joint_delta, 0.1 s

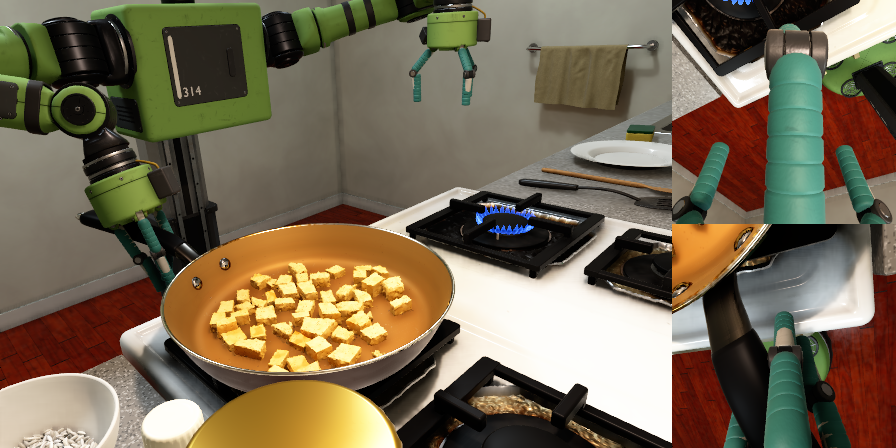R joints 107 78 -123 137 -115 60 -134, 399 -258 62, 34 13 -93, 32 -95 -1, 16. L joints 112 56 -99 100 104 -97 44, 470 274 222, 0 0 -100, 0 -100 0, 102. Torso joints 786. Camera 974 -478 350, -69 63 -37, 69 72 -6

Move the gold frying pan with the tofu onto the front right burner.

R452517533503488494487484 L483506512508490501503500 T506
